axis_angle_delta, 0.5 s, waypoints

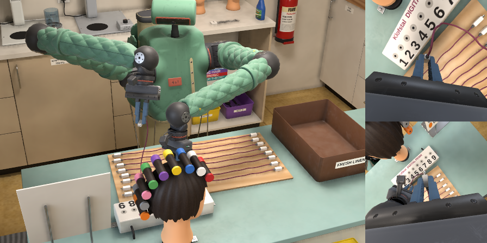R 763 -438 330, 38 -26 -89, -57 -82 0, 12. L 816 -332 124, 22 -14 -97, -93 -33 -16, 12. Base. Camera 2145 -910 1210, -78 35 -52, 41 91 0

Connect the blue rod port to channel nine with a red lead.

right position: 7.9 4.0 2.4; rotation: -0.01 -0.01 1.00 23.2; gripper: 0.0
left position: 0.4 -13.7 0.4; rotation: -0.89 -0.26 0.37 27.9; gripper: 0.0
base: 0.0 0.0 0.0
